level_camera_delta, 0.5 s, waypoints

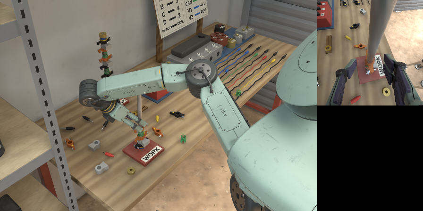R -85 789 934, 55 77 34, 59 -6 -81, 64. Base. Camera 1674, 0 61 79, 100 0 0

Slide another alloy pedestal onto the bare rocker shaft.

R480496475495447506500 B500500500
